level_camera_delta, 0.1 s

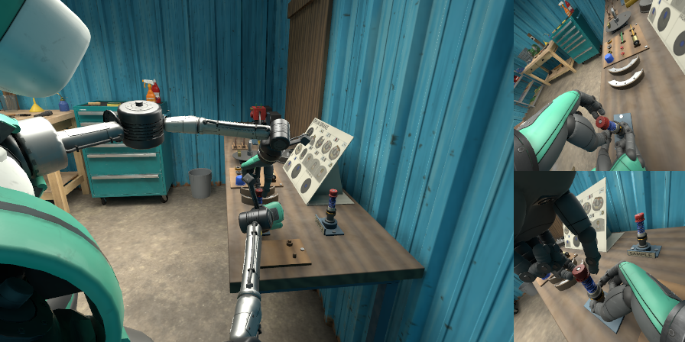R 16 417 752, -39 53 76, 89 0 46, 14, tips 15 28 124, 16 67 125, 6 45 63, -10 43 56, -22 42 50. L 16 342 755, 0 100 -1, 53 -1 -85, 30, tips 15 -25 124, 24 -69 125, 6 -69 125, -10 -40 66, -21 -39 60. Camera 475, 1 35 94, 100 -2 0

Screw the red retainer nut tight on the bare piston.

R500500500500500500486t503520493i503479494m500500500r500499500l501500500 L498500501500501500492t500496500i500505500m500505500r500500500l500500500
